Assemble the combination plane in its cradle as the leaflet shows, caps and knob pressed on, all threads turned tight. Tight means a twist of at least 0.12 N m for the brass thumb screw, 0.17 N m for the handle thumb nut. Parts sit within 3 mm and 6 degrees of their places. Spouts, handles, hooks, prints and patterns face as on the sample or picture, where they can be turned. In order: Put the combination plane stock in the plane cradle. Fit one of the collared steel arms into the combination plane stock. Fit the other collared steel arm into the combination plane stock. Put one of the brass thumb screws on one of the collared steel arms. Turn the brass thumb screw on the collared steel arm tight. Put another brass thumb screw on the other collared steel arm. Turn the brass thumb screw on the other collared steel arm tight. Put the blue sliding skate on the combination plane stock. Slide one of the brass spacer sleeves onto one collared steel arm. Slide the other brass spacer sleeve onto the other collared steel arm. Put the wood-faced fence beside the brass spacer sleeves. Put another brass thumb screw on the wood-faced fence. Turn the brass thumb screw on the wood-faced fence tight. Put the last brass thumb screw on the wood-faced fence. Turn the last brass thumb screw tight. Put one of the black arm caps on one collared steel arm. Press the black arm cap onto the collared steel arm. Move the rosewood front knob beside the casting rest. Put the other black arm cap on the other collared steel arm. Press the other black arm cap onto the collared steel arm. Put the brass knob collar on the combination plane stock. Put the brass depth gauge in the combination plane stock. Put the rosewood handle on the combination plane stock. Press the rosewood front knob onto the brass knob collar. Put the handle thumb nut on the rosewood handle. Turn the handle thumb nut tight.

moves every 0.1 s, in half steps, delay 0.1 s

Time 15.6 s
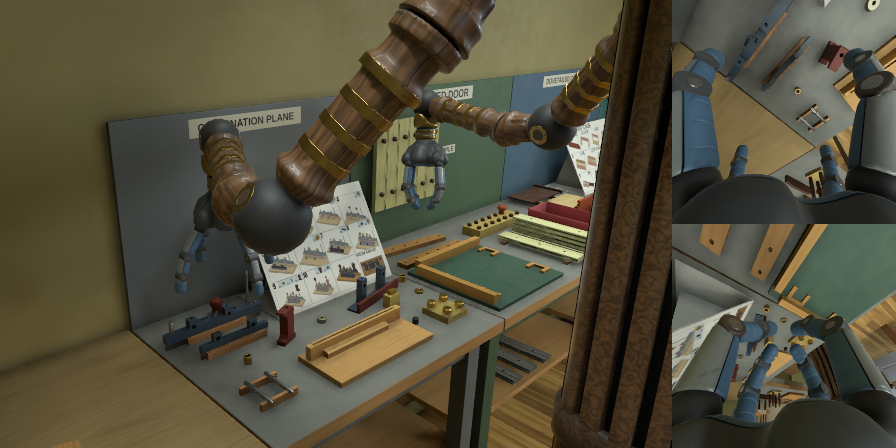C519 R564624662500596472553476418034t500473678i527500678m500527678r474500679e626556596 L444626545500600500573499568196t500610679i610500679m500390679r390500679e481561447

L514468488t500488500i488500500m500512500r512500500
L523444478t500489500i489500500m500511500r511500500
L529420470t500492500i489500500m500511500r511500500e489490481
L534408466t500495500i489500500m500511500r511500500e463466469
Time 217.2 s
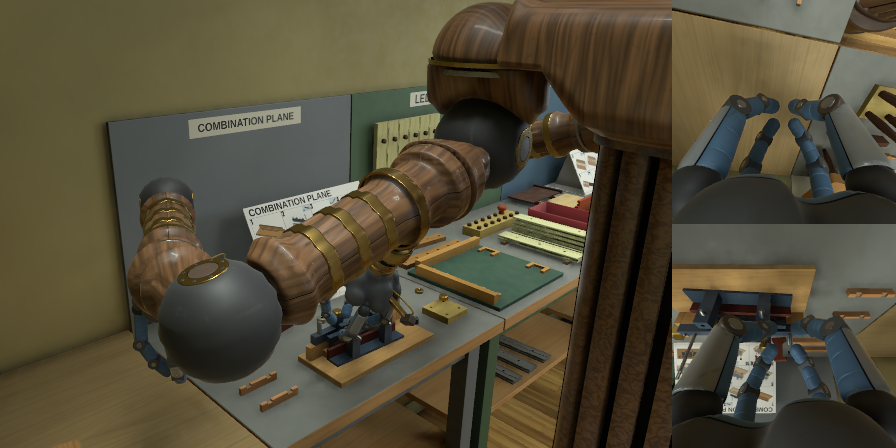C519 R509647531466587536406465496034t500473679i527500679m500527679r473500679e577575599 L438635468500600500599500514025t500522679i523500679m500477679r478500679e478560372

R560500570e568490558
R525500555e544488536
R485498531e510488512
R454498489e468498478
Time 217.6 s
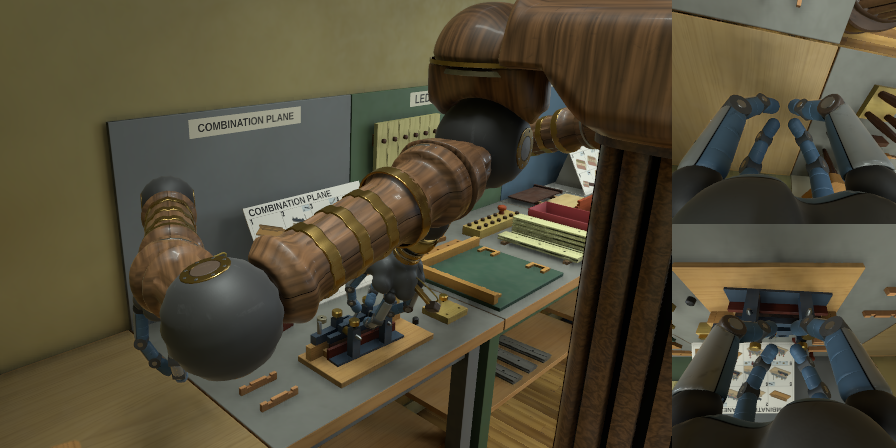C519 R520647545465587536407464496034t500473679i527500679m500527679r473500679e590573611 L438634469500600500599500514025t500522679i523500679m500477679r478500679e478560372

R439498450e437506451
R430498433i505504502e426508437
R430498433i511517506e430508436
R462500449i511520506
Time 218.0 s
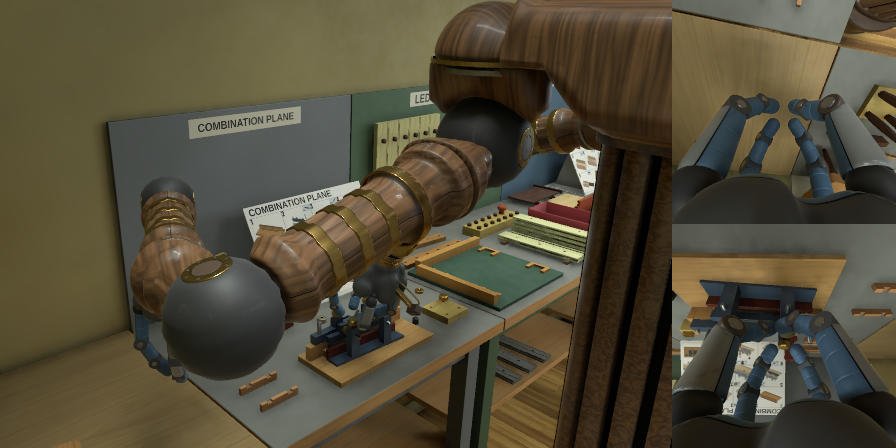C519 R510647537467587536406466496036t500471680i519483674m500527679r473500679e580573603 L438635469500600500599500514025t500522679i523500679m500477679r478500679e478560372

R504502471t500509497i503505501
R551500507i500500499
R573498543i499498499e551498548
R576498561t500499500i499499500e565488561
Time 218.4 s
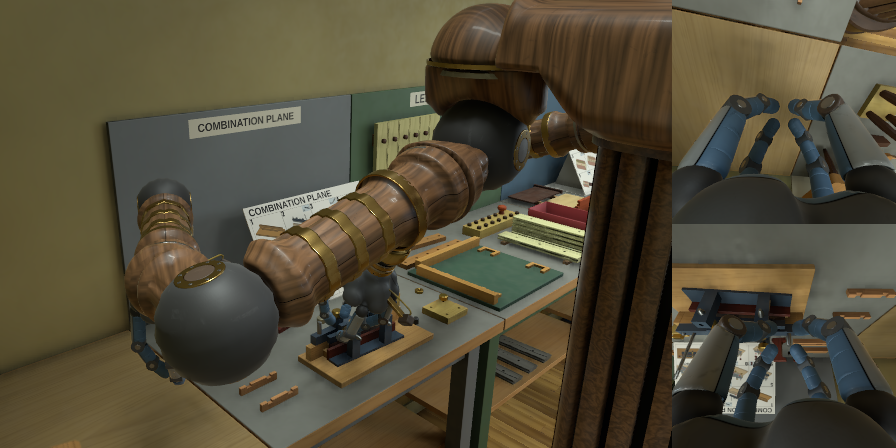C519 R508647531467587537406465496034t500473679i528501679m500527679r473500679e577575599 L437635468500600500599500514025t500522679i523500679m500477679r478500679e477560372

R561498566e565486558
R524500553e542486537
R483500533
R453498490
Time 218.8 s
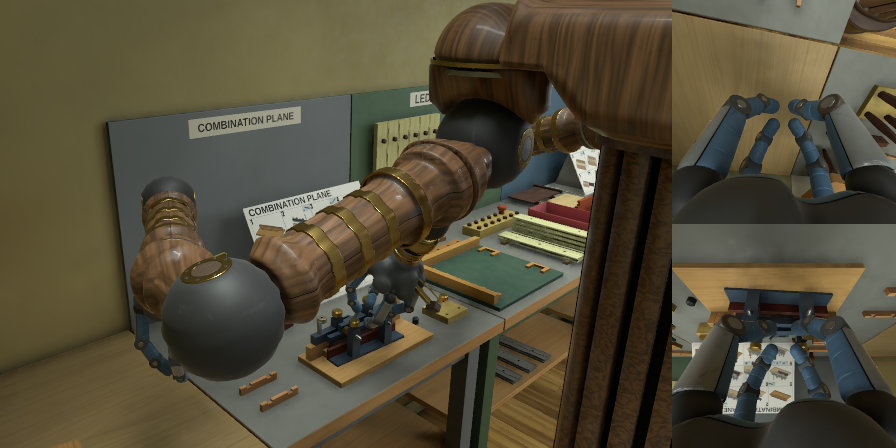C519 R521647545465587536407464496035t500472679i528500679m500527679r473500679e590572612 L439634469500600500599500514025t500522679i523500679m500477679r478500679e478560372

R439498450e437506451 L502500499
R430498433i505504502e424506436
R429496432i512517506e430506436
R460498447t500501500i513524508
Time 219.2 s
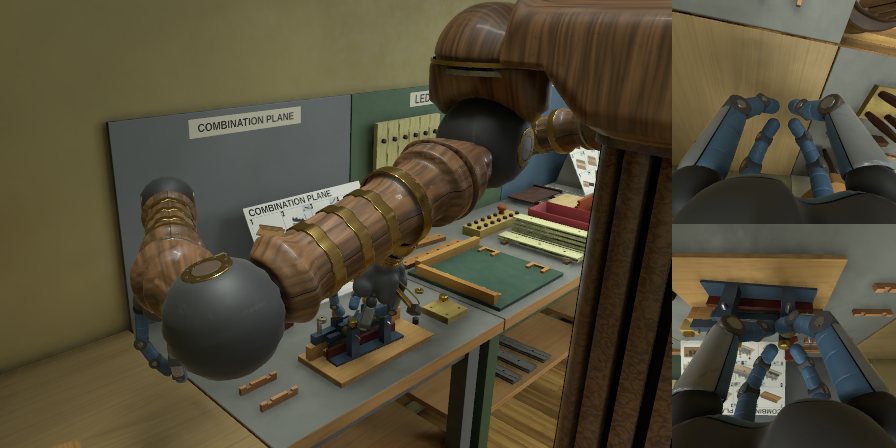C519 R512648540467587536406466496035t500472679i516480672m500527679r473500679e580573604 L438635469500600500599500514025t500522679i523500679m500477679r478500679e478560372

R504504468t500511497i503506501
R549502505i499500500
R573496543t500501499e550498547
R576496564t500499500e565488561
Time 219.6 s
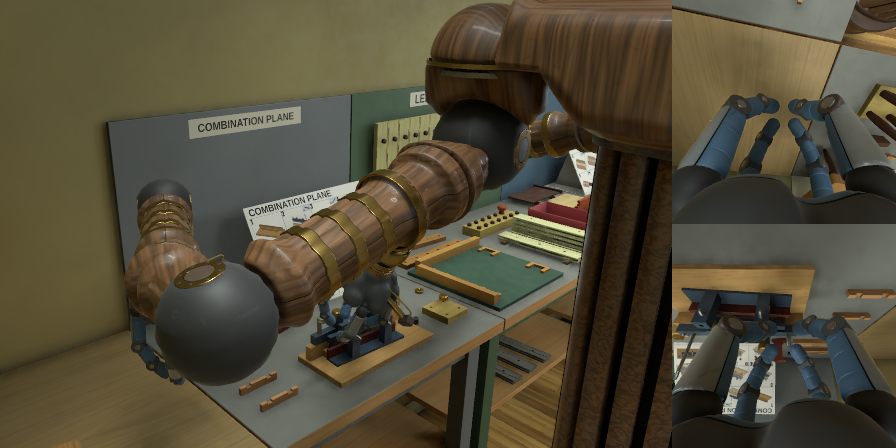C519 R508648531467587537406465496033t500474679i529501679m500527679r473500679e577575599 L437635468500600500599500514025t500522679i523500679m500477679r478500679e477560372

R563498567e565484558
R524500553
R483500530
R454500489
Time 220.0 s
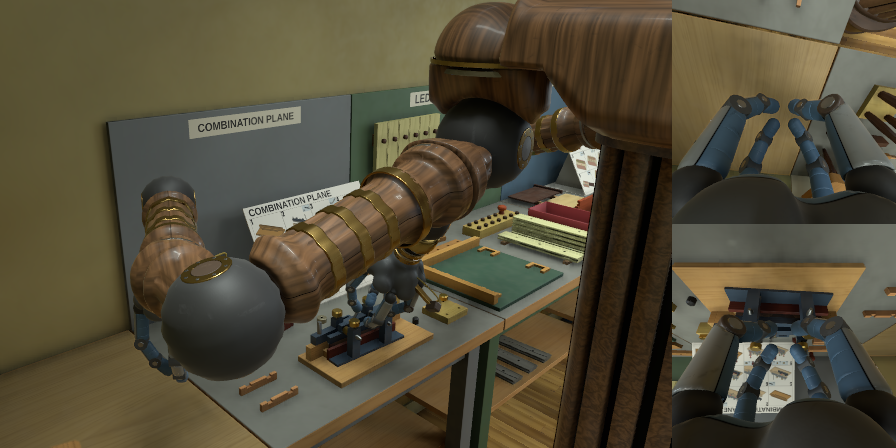C519 R521647544465587536407464496034t500473678i527500679m500527679r473500679e590572612 L439634469500600500599500514025t500522679i523500679m500477679r478500679e478560372

R437498451e437506451
R429498435i506504502e424502439
R430496431i513518506
R459498446t500501500i515526509
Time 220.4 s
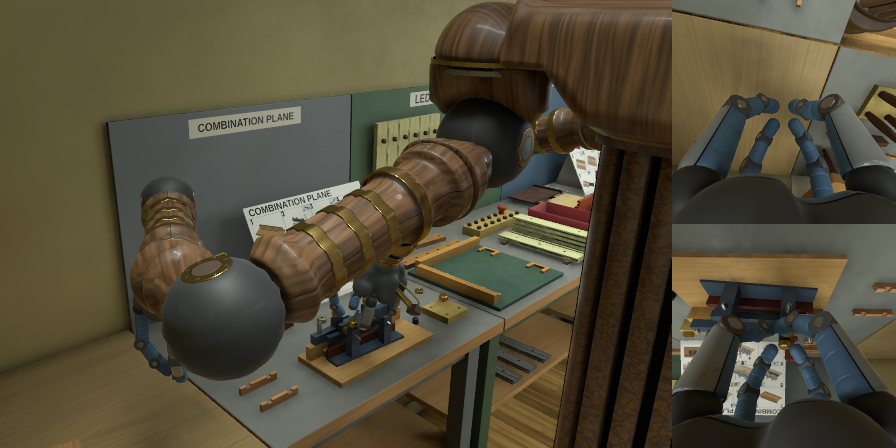C519 R510647538467587536406466496035t500472679i517478672m500527679r473500679e580572604 L439635469500600500599500514025t500522679i523500679m500477679r478500679e478560372

R501502465t500512496i504507502
R549500505t500505498i499500500e522504520
R573498543t500501500i497497499e551496551
R576498564e567494561
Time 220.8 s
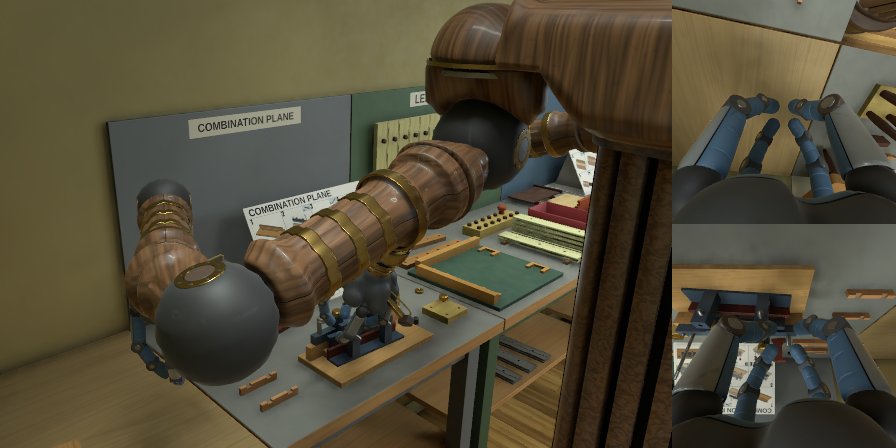C519 R508648531467587537406466496034t500473678i529502680m500527679r473500679e576574599 L437635468500600500599500514025t500522679i523500679m500477679r478500679e477560372

R563498567e566488556
R524498553e542484537
R485500531
R454500489
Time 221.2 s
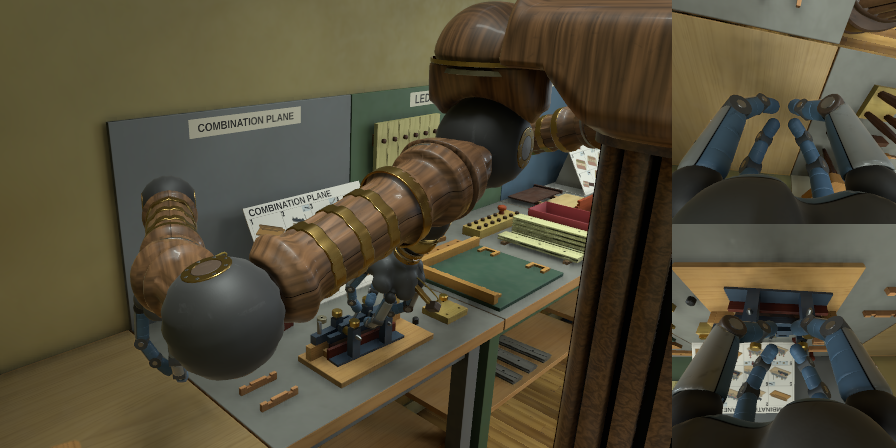C519 R520647545465587536407464496034t500473679i527500679m500527679r473500679e590572612 L439634469500600500599500514025t500522679i523500679m500477679r478500679e478560372

R439498450e436506449
R430498433i506504503e424506436
R429496429i516517508e429508435
R458498438i521527512e453512451
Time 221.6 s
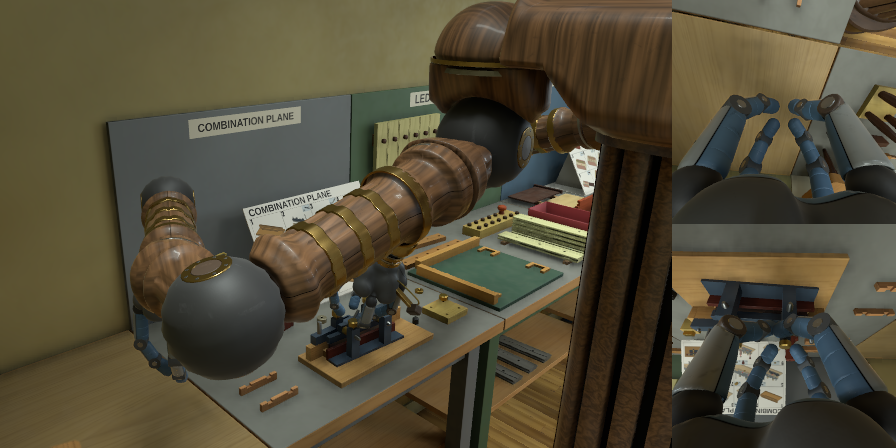C519 R510647539468587537406467496037t500470680i512477668m500527679r473500679e580572604 L439634469500600500599500513025t500522679i523500679m500477679r478500679e478560372

R499500462t500512496i510514505e483512477
R541502508t500507497i501502500e524504522
R562498542t500501499i497498499e549498548
R545496538496500498500t500499500
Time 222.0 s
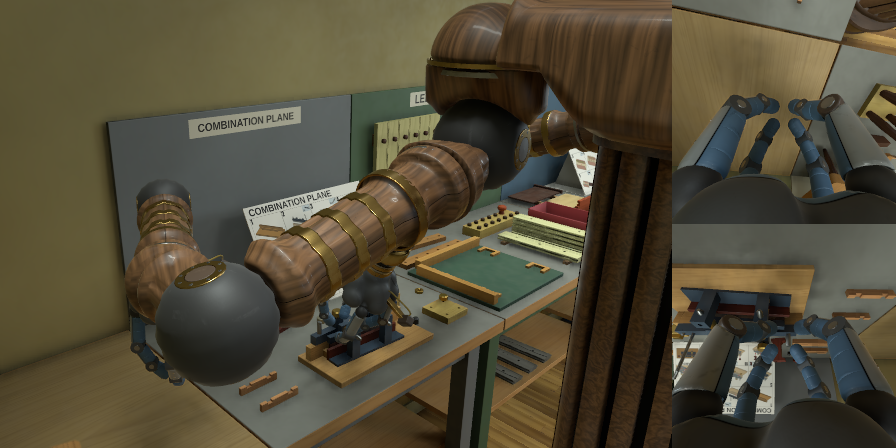C519 R508648531467587537406466496034t500474679i531503680m500527679r473500679e576574599 L437635468500600500599500514025t500522679i523500679m500477679r478500679e477560372

R519500516491500492500i498498499
R498504504483500483500
R493504504478500477500
R494502508474500475500
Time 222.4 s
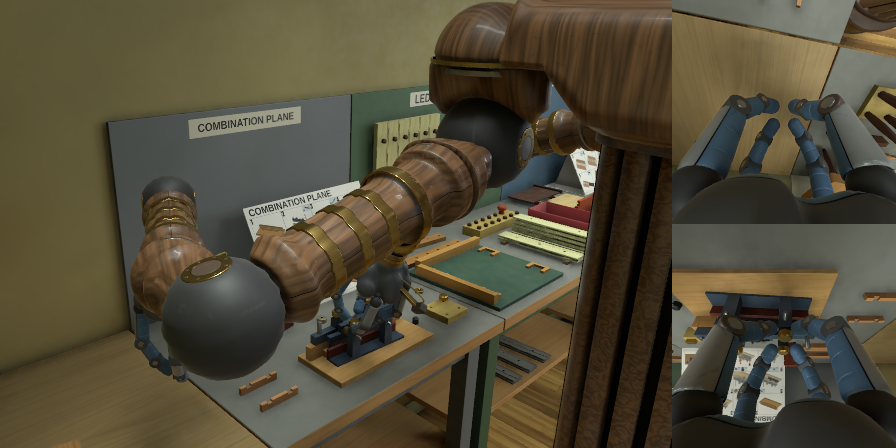C519 R514648537472591530404471498034t500473679i527500679m500527679r473500679e584574606 L438635469500600500599500514025t500522679i523500679m500477679r478500679e478560372

R496504511472500476500e522506513
R496504511472500476500e515504508
R496504511475498477500e508506504
R498502507480498483500
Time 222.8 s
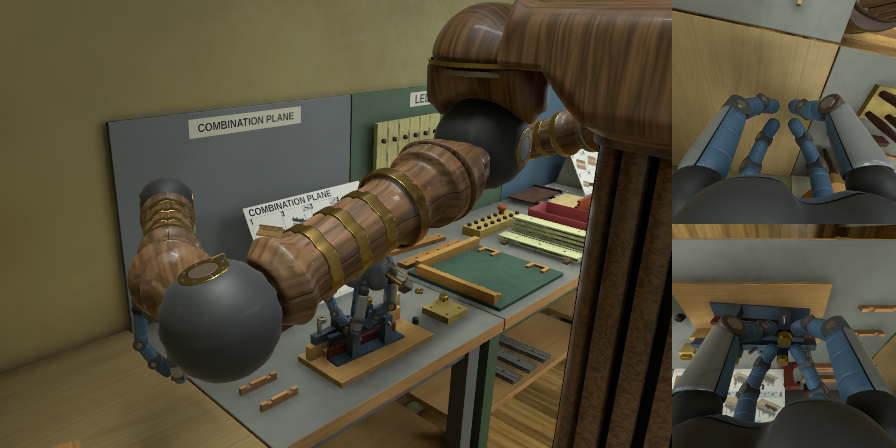C519 R513650538490599511401490502034t500473679i527500678m500527679r473500679e588575609 L438635469500600500599500514025t500522679i523500679m500477679r478500679e478560372

R500500503488500489500
R500500500493500495500
hold
hold
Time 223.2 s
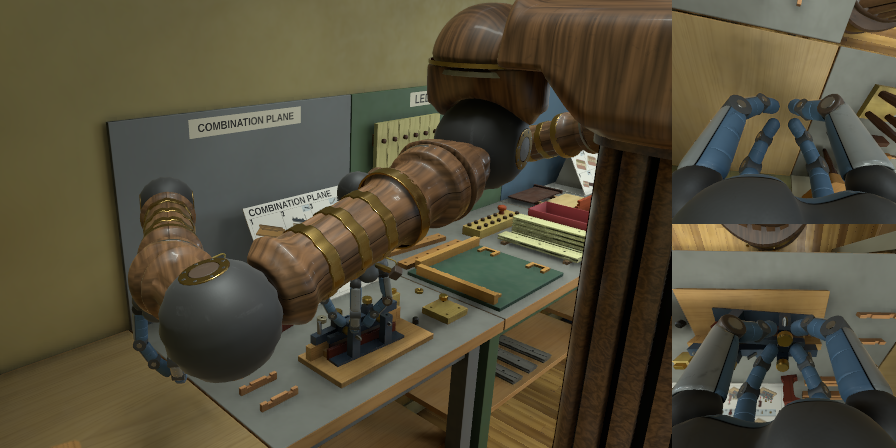C519 R512650538500600500400500502034t500473679i527500678m500527679r473500679e589577609 L438635469500600500599500514025t500522679i523500679m500477679r478500679e478560372

hold
hold
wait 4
R503500503
hold
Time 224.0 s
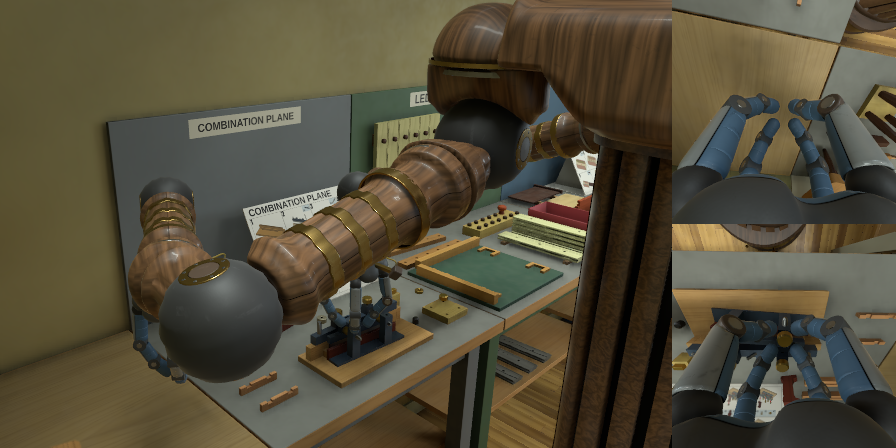C519 R512650538500600499400500502034t500473679i527500678m500527679r473500679e590577609 L438635469500600500599500514025t500522679i523500679m500477679r478500679e478560372

hold
hold
R502498496500508500500t500504500i496500500m500496500r504500500
R502498493500516500500
R502498496500512500500t500504500i496500500m500496500r505500500
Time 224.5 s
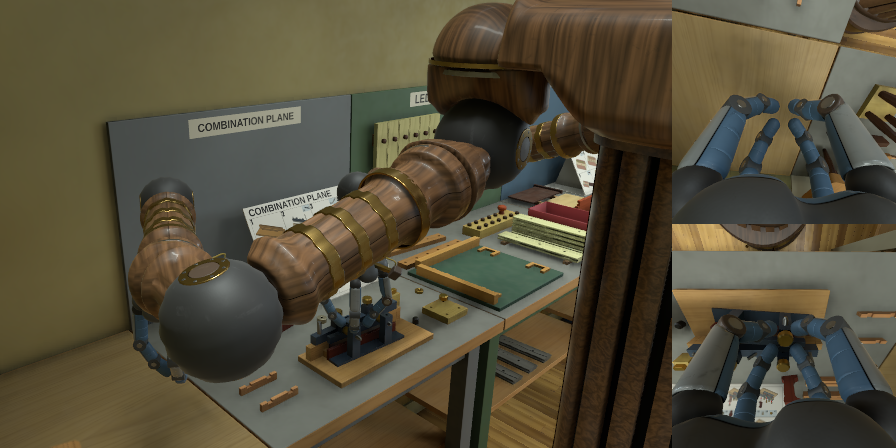C519 R512650539500600499400500504033t500473679i527500678m500526679r474500679e590577609 L438635469500600500599500514025t500522679i523500679m500477679r478500679e478560372

Rt500504500i496500500m500495500r505500500
Rt500504500i496500500r505500500
Rt500504500i496500500m500495500r505500500
Rt500499500i495500500m500495500r501500500
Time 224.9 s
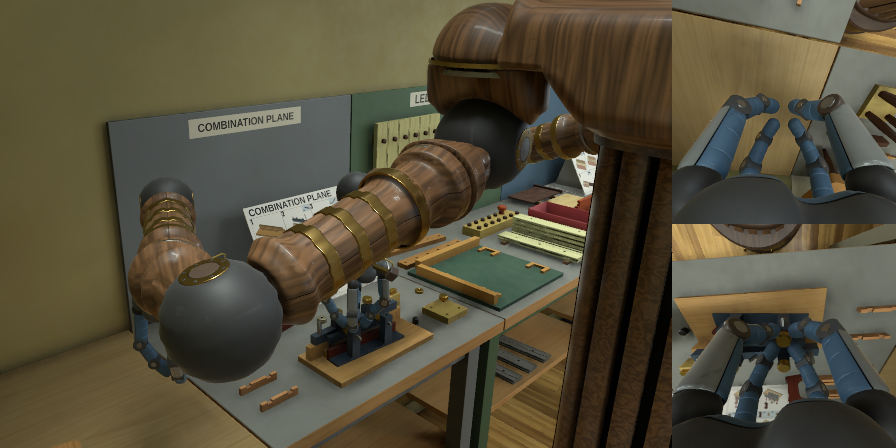C519 R512650538500600499400500510022t500479679i522500679m500521679r479500679e590578608 L438635469500600500599500514025t500522679i523500679m500477679r478500679e478560372

Rt500501499i499500499m500498499r502500499
Rt500512494i484500491m500484491r518500490
R504500499501504502500t500522487i471500480m500471480r532500479
R504500499500524500500
R502498499500544500500t500521487i471500480m500470479r531500479e499514493
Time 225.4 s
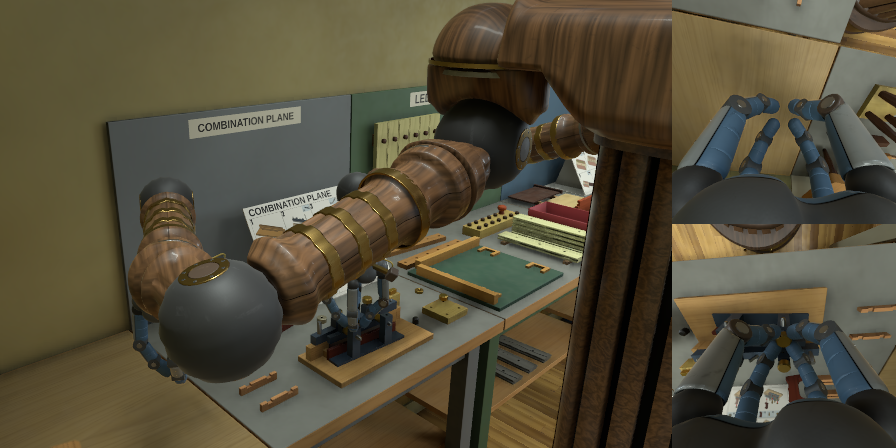C519 R512650538500600500401500511018t500481678i519500678m500518678r482500679e590578608 L438635469500600500599500514025t500522679i523500679m500477679r478500679e478560372

R502498499500552500500t500523485i467501477m498467476r534499476
R502498499500554500500t500525483i463503473m496464473r536497473
R502496499500554500500t500527482i461504471m494463471r537495471
R500496497501556502500i461505471r536494472e502520490
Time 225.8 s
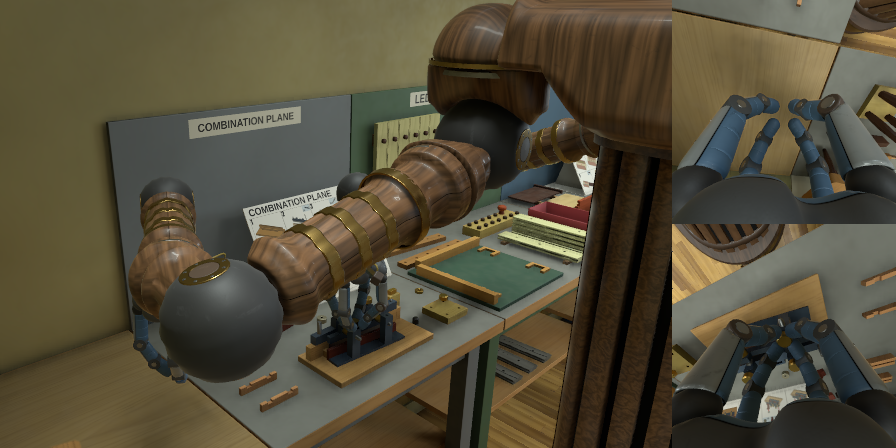C519 R512651538500600500411500546016t500482678i519497678m505517678r484503678e591583607 L438635469500600500599500514025t500522679i523500679m500477679r478500679e478560372

R500496497501556502500i462506471m492463471r536493472
R499496498500552500500i462509471m490463471r535490472
R500496500500532500500i464511473m488463472r536487472
hold
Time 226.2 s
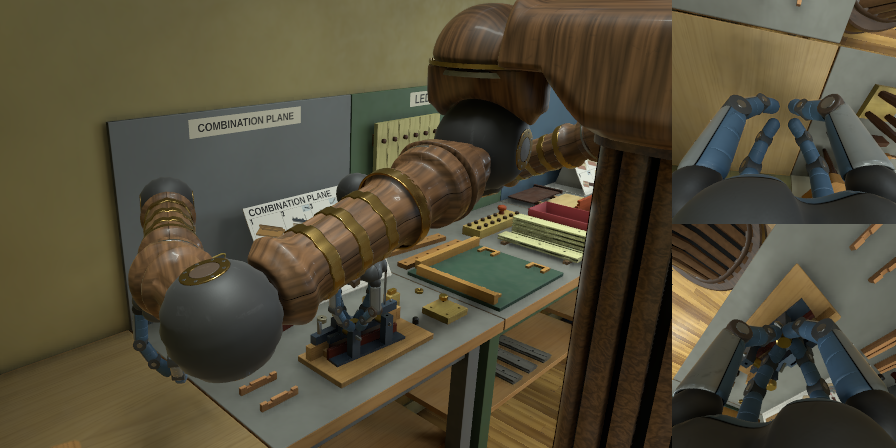C519 R512651538501600500437501577015t500482677i517493677m507516677r484508677e592588605 L438635468500600500599500514025t500522679i523500679m500477679r478500679e478560372

Rt501526482i465515473m485464472r536483471
R500496500500502503500
Rt501526482i465517473m484464472r537481471
Rt501520488i470510480m491470479r531487478
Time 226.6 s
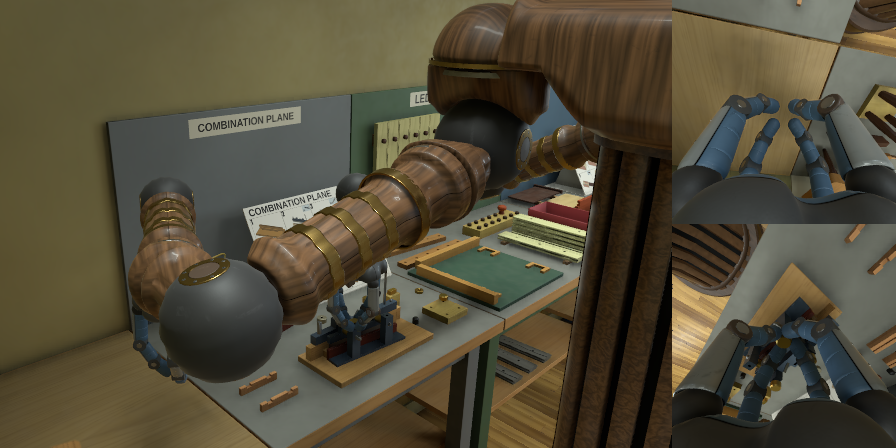C519 R512651538500600500440500580015t500482677i517493676m508516677r484508677e592589604 L438635469500600500599500514025t500522679i523500679m500477679r478500679e478560372

Rt500507497i490504495m496490495r511496495
Rt500499500i501500500m500501500r499500500
Rt500499500r499500500
Rt500499499i502501499m499502499r499499499
Rt500499499m499502499r499499499
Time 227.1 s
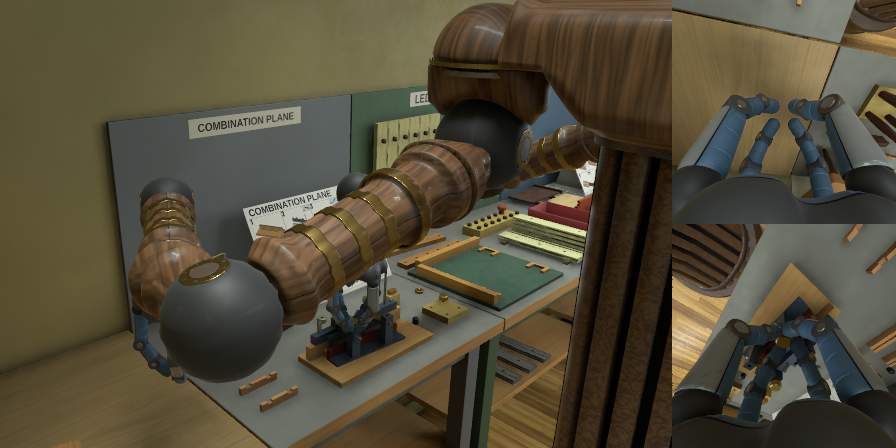C519 R512651538500600500441500580019t500480678i518492677m508518677r482509678e592589604 L438635469500600500599500514025t500522679i523500679m500477679r478500679e478560372

R503498500t500495499i506502500m498507500r493498499
Rt500493500i507505501m496508501r491495500
Rt500493501i507505502m495507502r492493501
Rt500498501i504505502m495504502
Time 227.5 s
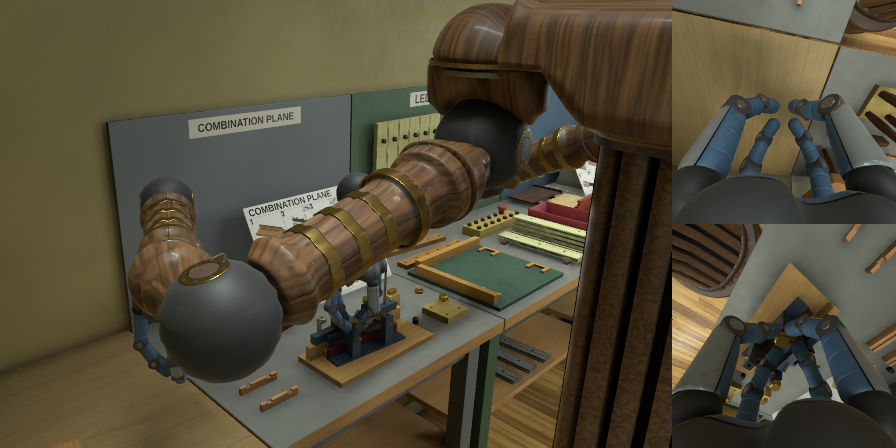C519 R512650538500600500441500581029t500475677i523494677m506523677r476506677e592589604 L438635469500600500599500514025t500522679i523500679m500477679r478500679e478560372

hold
Ri501502501m496502501r500499501
Rm497502501r500499501
Rm497503501
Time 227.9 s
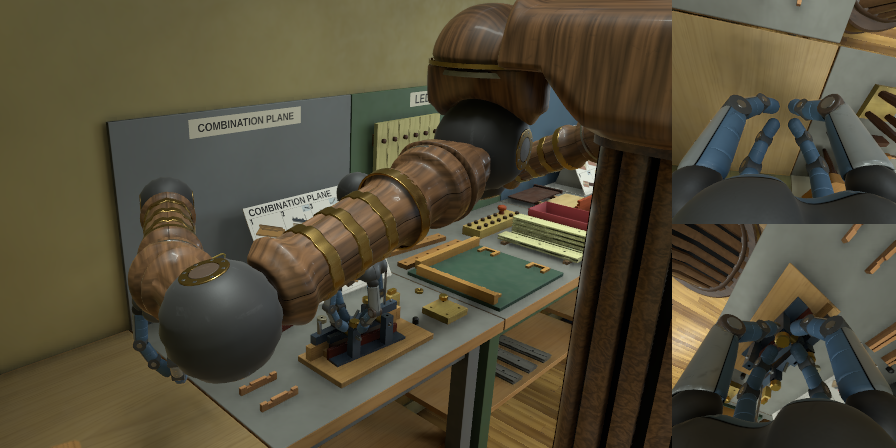C519 R512650538499600500441500581034t500473678i527499679m501526678r472501678e592589604 L438635468500600500599500514025t500522679i523500679m500477679r478500679e478560372

hold
R503496500m499502501
R503482500t500503499i495500498m500496499r505500498e491486502
R504468499t500506497i490500495m501490496r510500495e488478505
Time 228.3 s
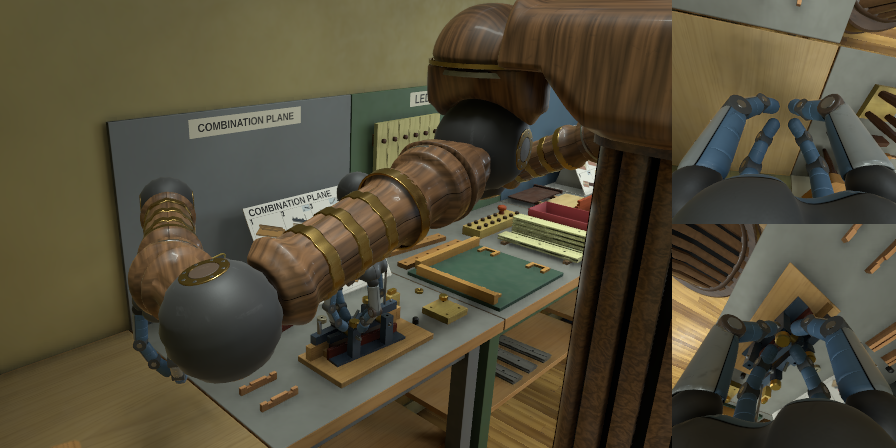C519 R512650538499600500441500581035t500473678i527500679m499527678r472500679e592589604 L438635469500600500599500514025t500522679i523500679m500477679r478500679e478560372

R509454495500496500500t500509496i485500493m501485493r515500493
R517450496500494500500t500498502i504500502m501503502r497500502
R537460513500490500500t500495503m500508504
R560478530500486500500e542468543
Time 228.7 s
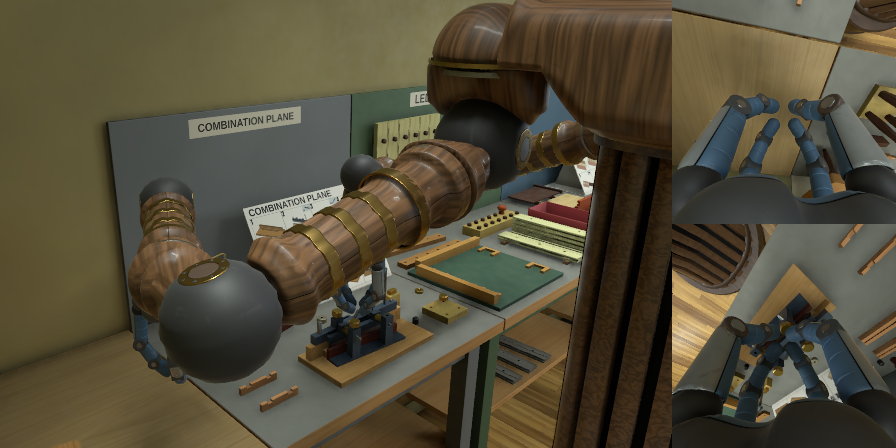C519 R513641537499600500439500579018t500479676i517500674m500517675r483500674e591584606 L438635469500600500599500514025t500522679i523500679m500477679r478500679e478560372

R580490548500482500500e563456559
R589496561499480498500e583470558
R591500564499480498500m500501500e595484550
R588500564500482497500e597486543
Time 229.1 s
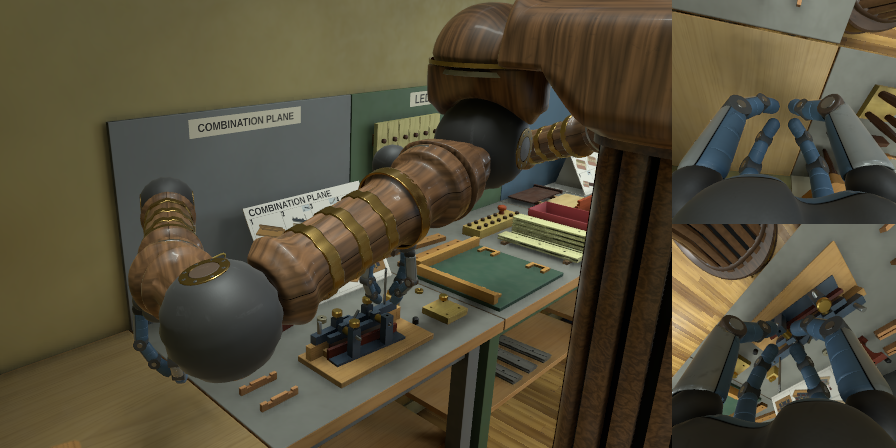C519 R531638549499600499428499569033t500473679i527500679m500526679r474500679e606578618 L438635469500600500599500514025t500522679i523500679m500477679r478500679e478560372

R587500565500482497500e601486538
R585500569500480497500e608484534
R582498575502480499500e608476529
R580498576502482499500e610474522
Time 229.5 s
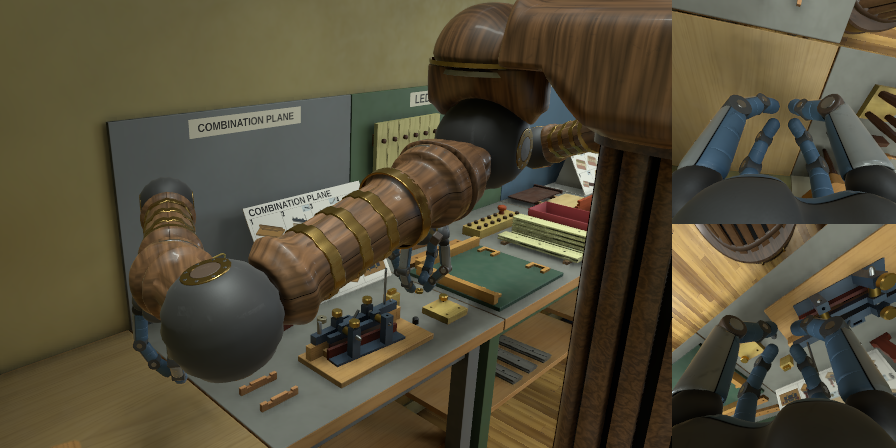C519 R548639562499600499419500559034t500473679i527500679m500527679r474500679e630575627 L438635468500600500599500514025t500522679i523500679m500477679r478500679e478560372

R577500579499482498500e612474515
R573500580499480498500e610472509
R572500581502480499500e605468503
R567506582502482499500e600470497
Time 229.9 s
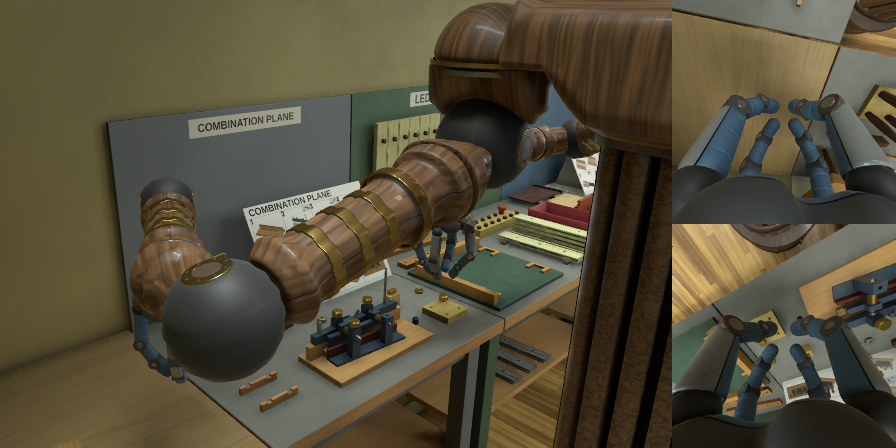C519 R567639582499600499410500544034t500473679i527500679m500527679r474500679e657569630 L438635469500600500599500514025t500522679i523500679m500477679r478500679e478560372

R554526582502480499500e583486490
R534550576500476500500e558516482
R505572561500478500500
R485586544502480499500
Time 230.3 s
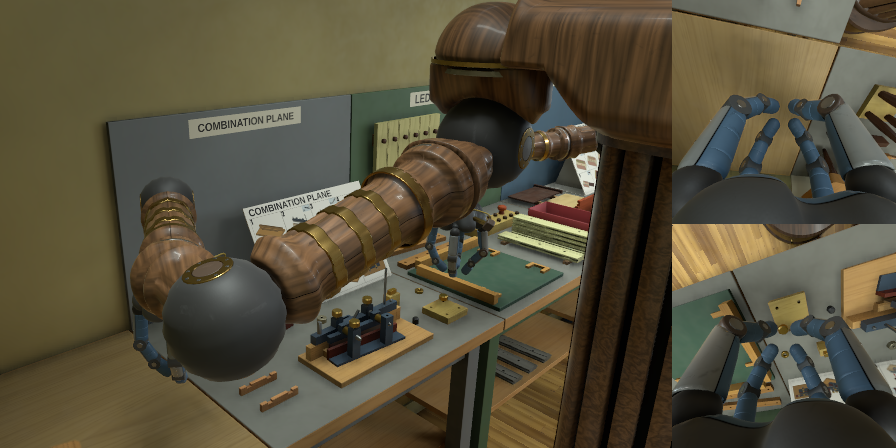C519 R576647599499600499404500529034t500473679i527500679m500527679r474500679e676567628 L438635468500600500599500514025t500522679i523500679m500477679r478500679e478560372

R479584528503484500500
R483574517501490502500
R492554506
R499534498
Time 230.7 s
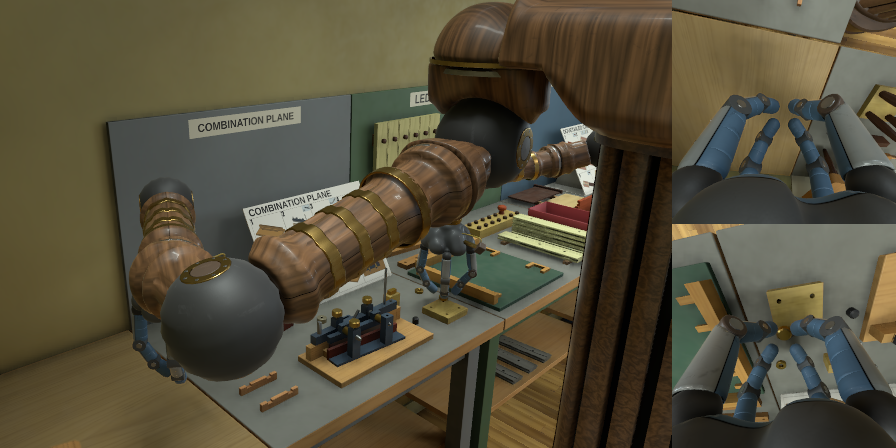C519 R572664605500600499402500519034t500473679i527500679m500527679r474500679e673575626 L438635469500600500599500514025t500522679i523500679m500477679r478500679e478560372

R503516497
R502504499
Re493494504
hold
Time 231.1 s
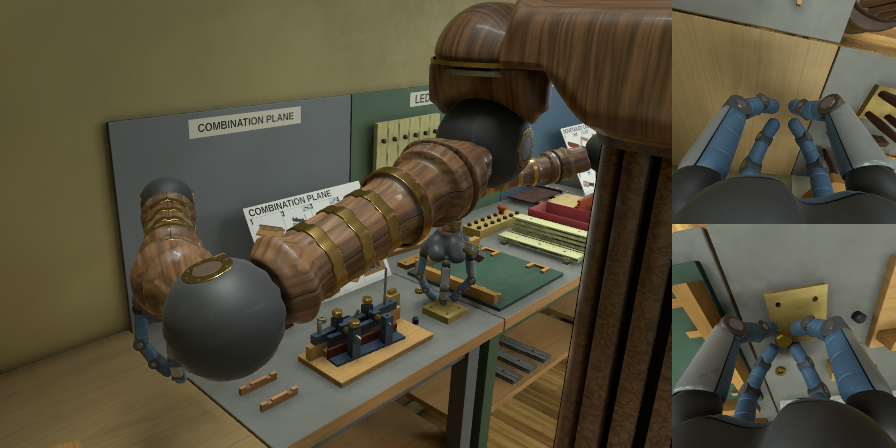C519 R572668605500600499402500519034t500473679i527500679m500527679r474500679e673577625 L438635468500600500599500514025t500522679i523500679m500477679r478500679e478560372

hold
hold
R503500497t500503500i497500500m500497500r503500500
R503502497t500505500i495500500m500495500r505500500
Rt500505500m500495500r505500500
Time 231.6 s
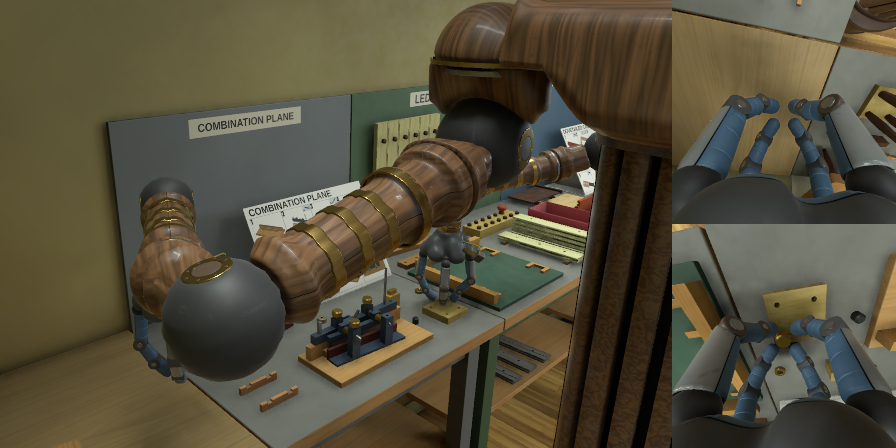C519 R572668605499600499402500519031t500475679i526500679m500526679r475500679e673577626 L438635469500600500599500514025t500522679i523500679m500477679r478500679e478560372

Rt500505500i495500500m500495500r501500500
R502500499t500505500i495500500m500495500
Rt500505500i495500500m500495500
Rt500500499i494500500m500499500
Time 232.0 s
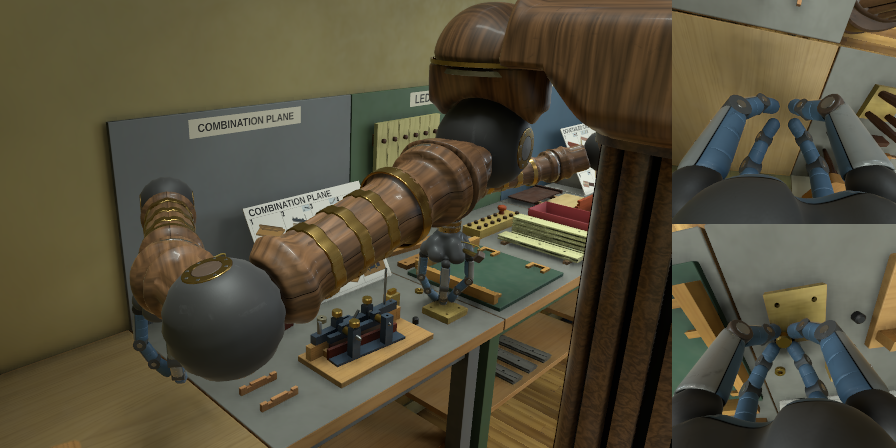C519 R572668605500600499402500519021t500480679i520500679m500521680r476500679e672577626 L438635469500600500599500514025t500522679i523500679m500477679r478500679e478560372

R502498499t500504498i495500498m500494497r505500498
R502488499t500510494i488500492m501486492r513500493
R502476496t500513493i486500490m501483490r516500491
R495470478500494500500t500512494i486500492r514500493
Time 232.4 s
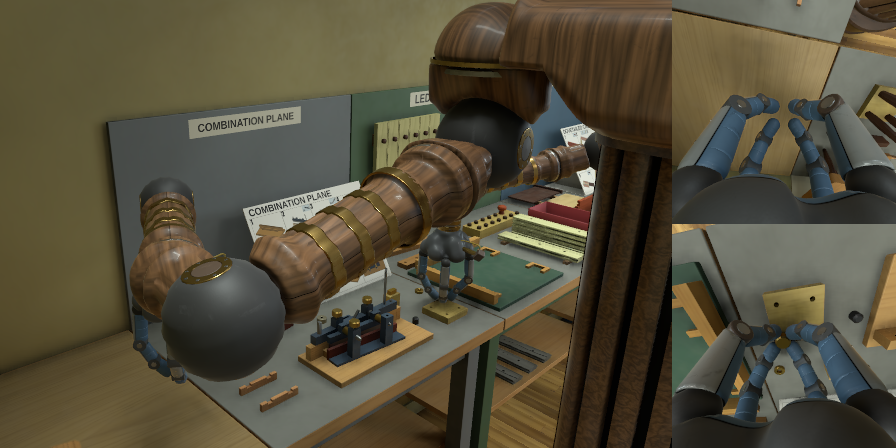C519 R572667605500600499402500519019t500481679i517500679m499519679r478500678e672576626 L438635469500600500599500514025t500522679i523500679m500477679r478500679e478560372

R487472454500488500500i487500493
R477472427500484500500t500512494i486499492m501483491r514500493
R470470410500480500500t500513493i485499491m501482490r515500492
R467468405500478500500t500514492i483499490m501480489r517500491e421498509
